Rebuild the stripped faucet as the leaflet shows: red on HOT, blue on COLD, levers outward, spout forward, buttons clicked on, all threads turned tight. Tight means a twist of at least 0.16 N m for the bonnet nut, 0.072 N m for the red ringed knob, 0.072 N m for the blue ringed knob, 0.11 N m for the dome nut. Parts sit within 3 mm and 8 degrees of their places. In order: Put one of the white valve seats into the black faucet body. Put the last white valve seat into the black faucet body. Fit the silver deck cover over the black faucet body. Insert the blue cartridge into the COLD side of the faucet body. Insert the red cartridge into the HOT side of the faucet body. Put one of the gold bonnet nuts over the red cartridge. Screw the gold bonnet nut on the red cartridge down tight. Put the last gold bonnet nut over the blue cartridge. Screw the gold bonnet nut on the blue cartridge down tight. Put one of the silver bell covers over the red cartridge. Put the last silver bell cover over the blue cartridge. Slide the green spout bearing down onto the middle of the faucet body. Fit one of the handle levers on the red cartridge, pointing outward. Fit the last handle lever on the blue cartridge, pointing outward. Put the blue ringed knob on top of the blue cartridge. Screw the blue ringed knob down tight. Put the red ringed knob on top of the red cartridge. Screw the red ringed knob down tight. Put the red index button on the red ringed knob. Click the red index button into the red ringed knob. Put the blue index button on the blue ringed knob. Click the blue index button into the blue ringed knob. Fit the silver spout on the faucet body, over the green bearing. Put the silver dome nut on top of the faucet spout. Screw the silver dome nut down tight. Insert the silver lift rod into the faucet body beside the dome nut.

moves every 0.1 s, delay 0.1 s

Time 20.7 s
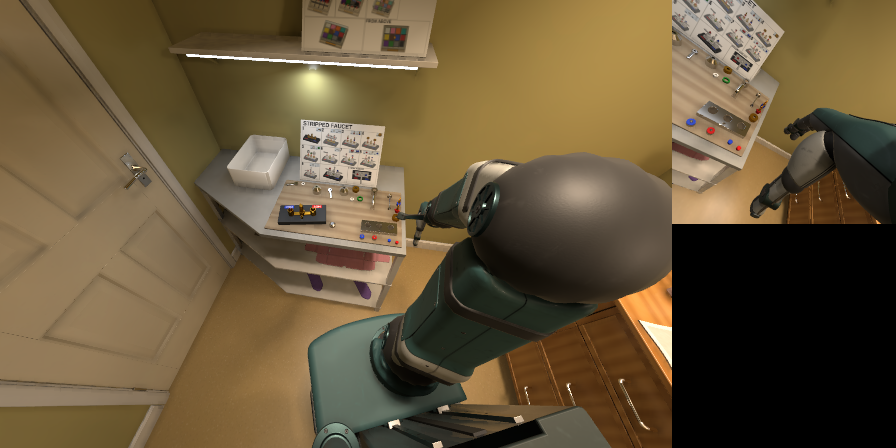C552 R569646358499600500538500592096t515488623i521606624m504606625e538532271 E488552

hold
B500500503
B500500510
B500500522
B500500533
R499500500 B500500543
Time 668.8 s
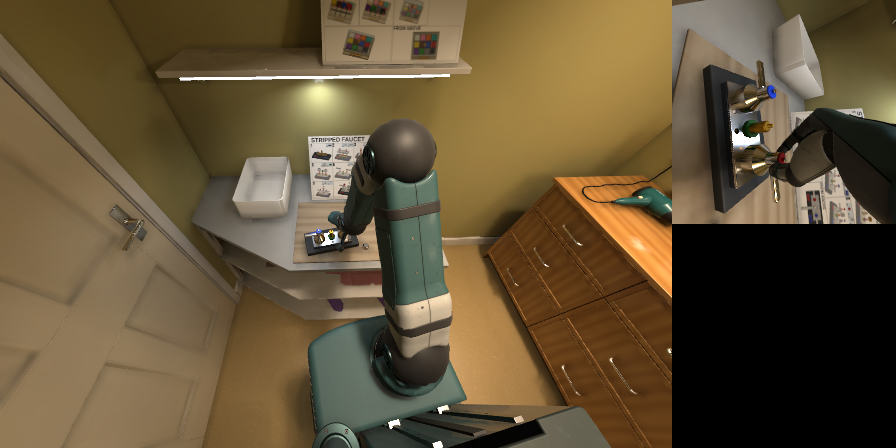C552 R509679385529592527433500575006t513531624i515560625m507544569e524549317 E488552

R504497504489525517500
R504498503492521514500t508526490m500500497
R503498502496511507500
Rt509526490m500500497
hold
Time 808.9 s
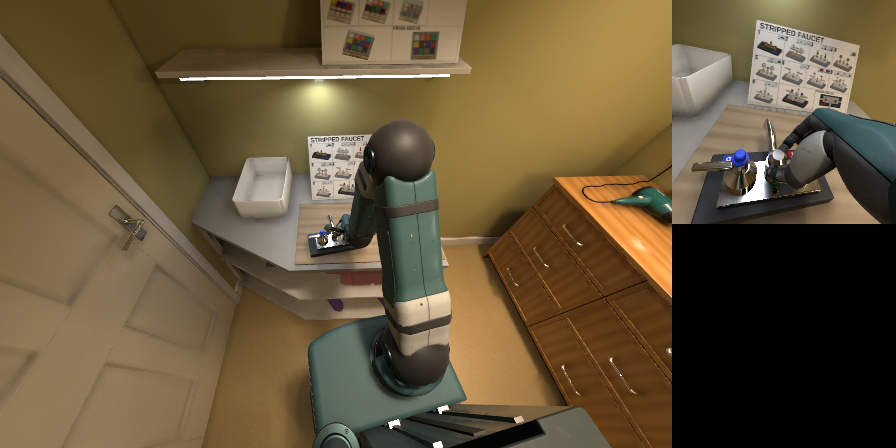C552 R501680380453586518535500594011t515528624i515564625m507544564e524551319 E488552

R501500500m500501499
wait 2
Rt501510498i501491498
Rt500504499i500497499
Rt500499500i500501500
Rt500497500i500503500
Rt500496500i500504500
hold
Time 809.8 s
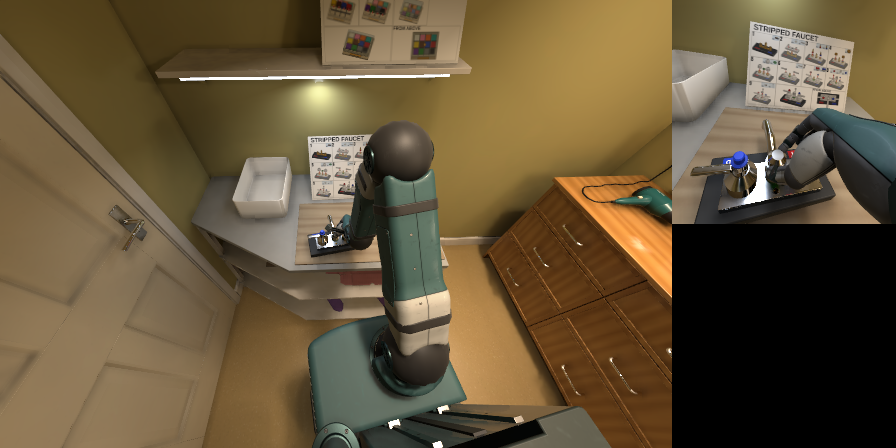C552 R502680380452586519536500593016t515525625i515567625m507545563e524551320 E488552

hold
hold
R499500500500497497500
R497499502497484484500m500499500
R495498504494468470500m500499501
R493497503497458463500m500499505
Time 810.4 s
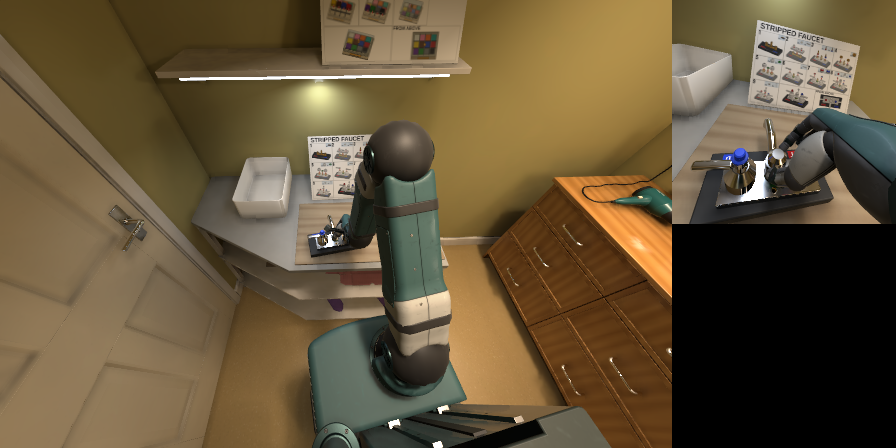C552 R501680380459590513528498596019t515523625i515569625m507545563e524550319 E488552

R493498501502454464500t500501500m500499507
R494499499508453467500m500499507
R494500497513453468500m499500506
R495501494520455470500m499500502
R496502493524459473500m500500502
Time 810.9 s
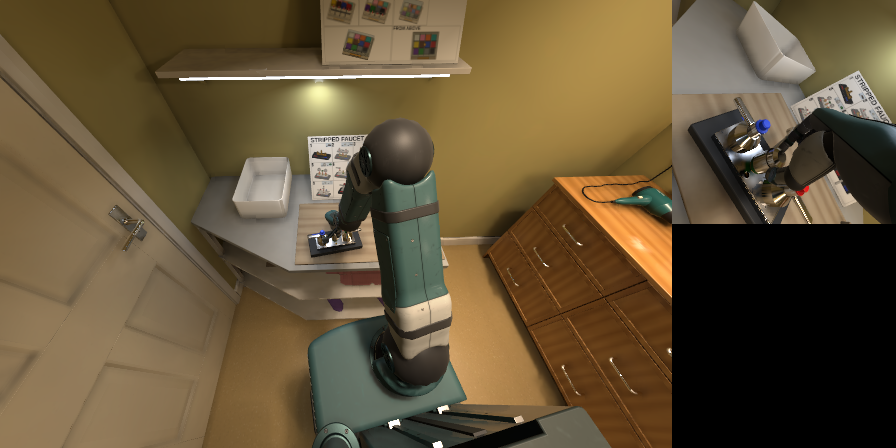C552 R500679380520597516441499580017t515524625i515569625m506543572e521548315 E488552

R497502496517475483500m500500502
hold
hold
R500500499500500500500
hold
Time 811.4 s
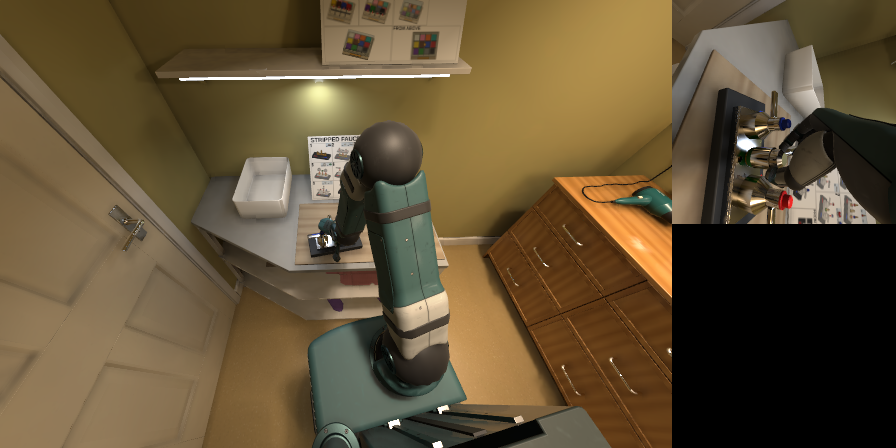C552 R500680380530586542419500559017t515524625i515569625m506543574e519550316 E488552

Rt500506500i500495500
R501499501499501501500
R501499501498502501500t500505500i500495500
R500499500498502501500t500502499i500498499
R500500500497503502500t501507498i501493498m500501499
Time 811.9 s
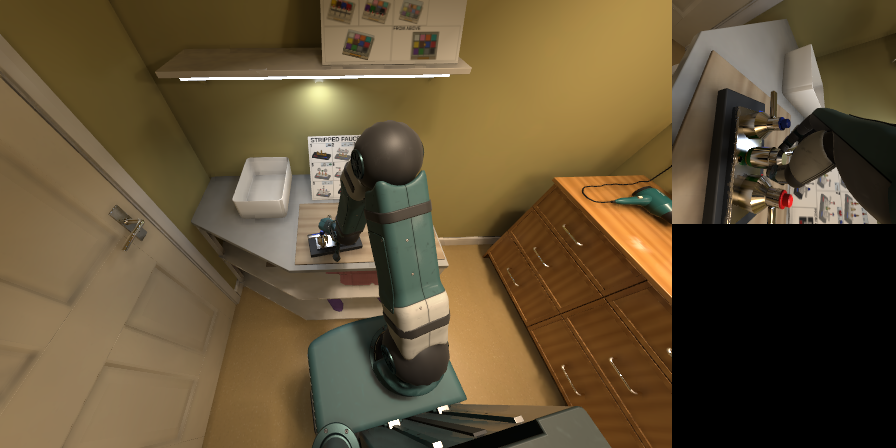C552 R500679380530587540420500560013t515527625i515566626m506543574e519549316 E488552

R500500501496505503500t501512497i502488497m500500497
R501499502494508505500t501514496i502487496
R502498503488519513500m500500497
R503498504483532521500m500500497
R504498505483539526500m500500497
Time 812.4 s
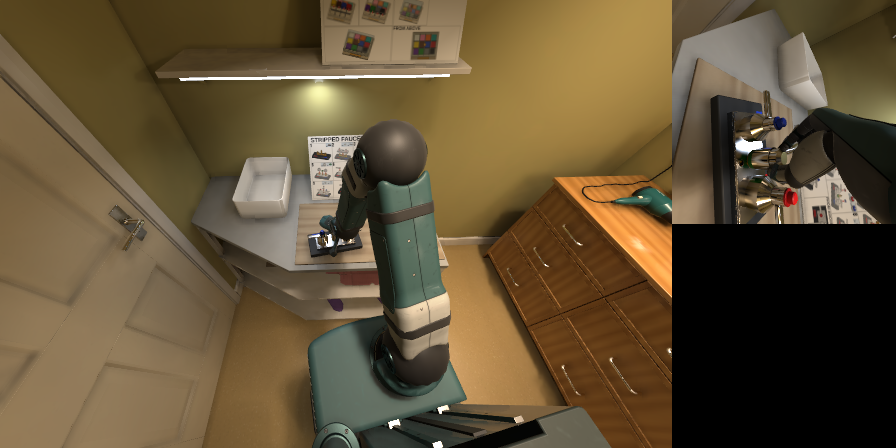C552 R500680380526593526430499572011t514529624i516565625m506543571e521548315 E488552

R505499504486542527500t502509498i501492498m500500497
R506500502491542529500t502505499i500495499m500500497
R507500500495542531500t502506499m500500497
R507501498500541533500t503508498i501493498m500500497
R507502497504536532500t502507499i501494499m500501498
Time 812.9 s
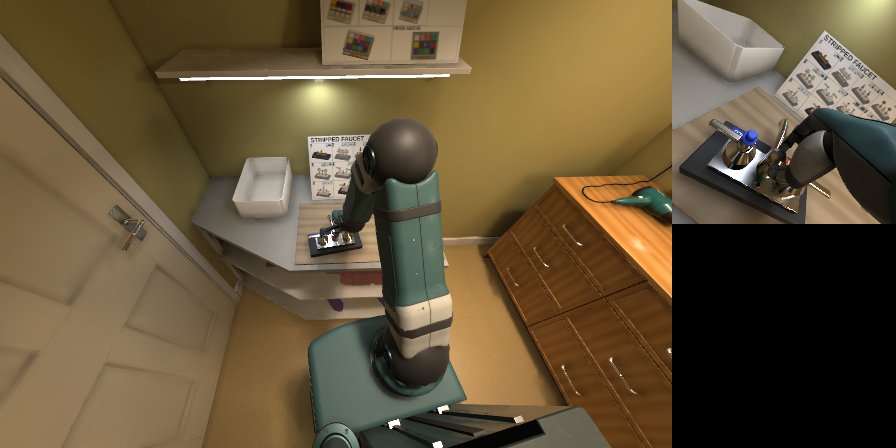C552 R501679380481598501498499600011t514528624i515565625m506543566e524548316 E488552

R505502498504522521500
R502501499502508508500t501506499i500495499
hold
Rm500500501
R501500501
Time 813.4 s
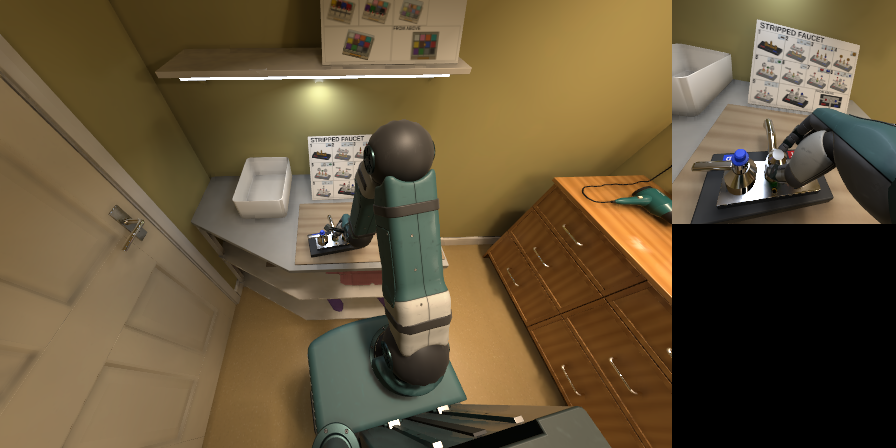C552 R501680380455588516533499595012t515528625i515565625m506544564e524551319 E488552

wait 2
Rt501505499i501496499
Rt500502500i500499500
Rt500499500i500501500
R500500500t500497500i500504500
Rt500497500
Ri500502500
Ri500501500m500499503
Rm500499505
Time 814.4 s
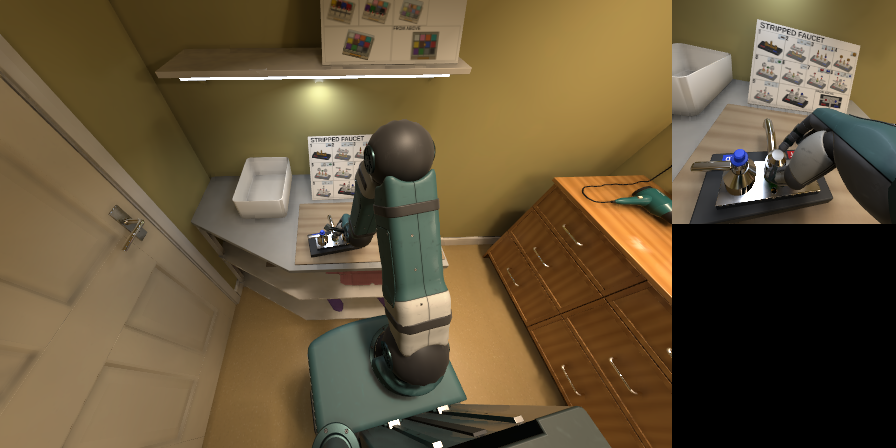C552 R501680380455588516533499595017t515524625i515569625m506544565e524551319 E488552

R500500500499498498500m500500506
R497499502497484485500m500500505
R495498503496468471500m500499503
R494497502498458465500m500500502
R494498500502456466500m500501502
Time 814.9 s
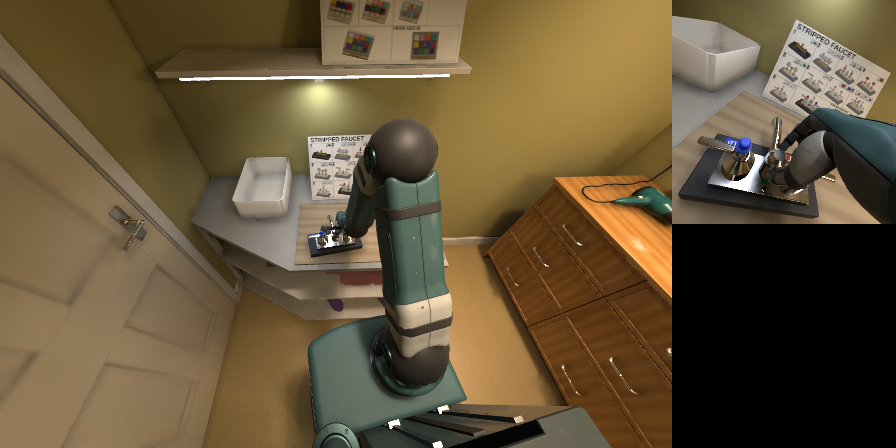C552 R501680380479598502502498600017t515524625i515569625m507543572e524549317 E488552

R494499499509455468500
R494501497514455470500
R495502495520456471500
R496502493523461474500
R497501495516476483500
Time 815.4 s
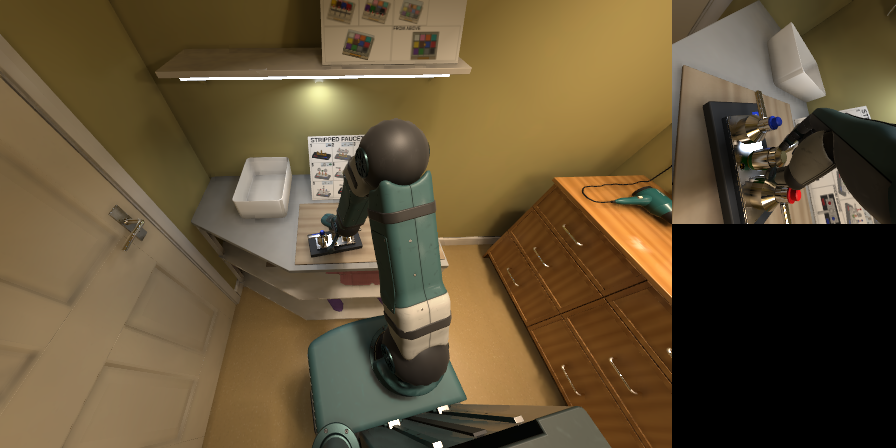C552 R500679380528589535424499565018t515524625i515569625m507544574e520549316 E488552

R499501498506491494500
hold
R500500500500500500500
hold
Rt500507499i500496500
R500500500499501501500
R500500500498502501500i500496500
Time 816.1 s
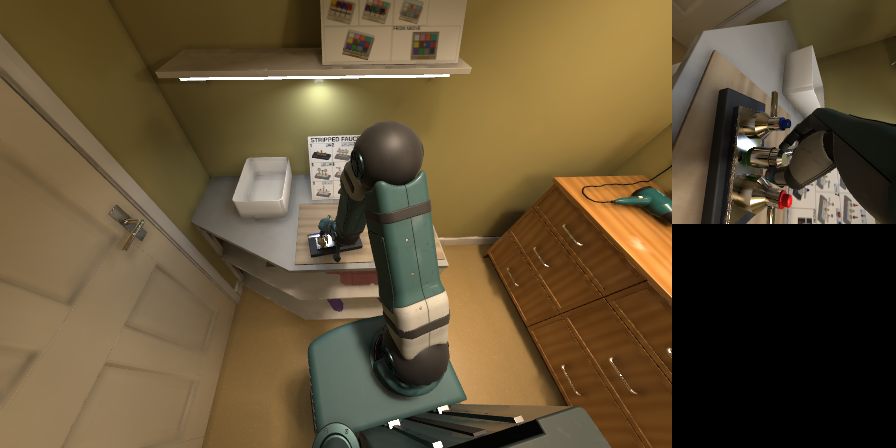C552 R500679380530586542419500559016t515525625i515569625m507544574e519549316 E488552

R500500501498503502500t500501500i500499500
R500500501497503502500t501505499i501495499m500500499
R501500501496504503500t501510497i501490497m500500497
R501499502494508505500t502514496i502488496
R502498503488519513500m500500497
